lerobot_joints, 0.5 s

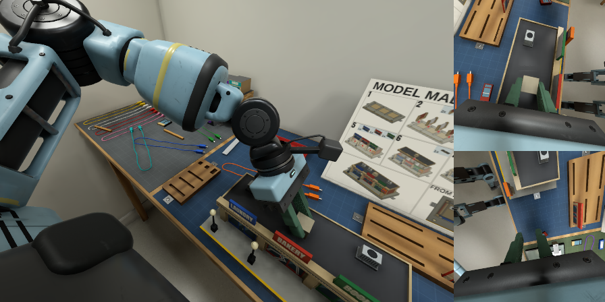R joints 154 57 -90 131 -59 98 -7, 346 -226 171, 1 0 -100, 99 -11 1, 26. L joints -26 146 61 119 130 -38 145, 422 24 84, -6 -57 -82, -99 11 0, 30. Torso joints 346. Base. Camera 206 47 388, 65 43 -63, 55 -84 0
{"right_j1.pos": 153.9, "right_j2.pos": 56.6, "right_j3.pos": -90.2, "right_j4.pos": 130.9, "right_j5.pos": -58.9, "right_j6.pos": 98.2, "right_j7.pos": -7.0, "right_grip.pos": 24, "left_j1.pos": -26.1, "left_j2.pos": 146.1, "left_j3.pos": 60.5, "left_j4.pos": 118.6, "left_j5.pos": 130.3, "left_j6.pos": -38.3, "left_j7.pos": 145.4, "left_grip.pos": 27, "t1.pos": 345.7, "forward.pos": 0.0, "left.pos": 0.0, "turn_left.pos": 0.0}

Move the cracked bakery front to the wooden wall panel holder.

{"right_j1.pos": 152.4, "right_j2.pos": 46.6, "right_j3.pos": -90.3, "right_j4.pos": 128.7, "right_j5.pos": -59.8, "right_j6.pos": 93.9, "right_j7.pos": -0.5, "right_grip.pos": 24, "left_j1.pos": -22.7, "left_j2.pos": 138.4, "left_j3.pos": 63.3, "left_j4.pos": 118.0, "left_j5.pos": 134.7, "left_j6.pos": -47.6, "left_j7.pos": 140.8, "left_grip.pos": 0, "t1.pos": 345.3, "forward.pos": 0.0, "left.pos": 0.1, "turn_left.pos": 0.0}
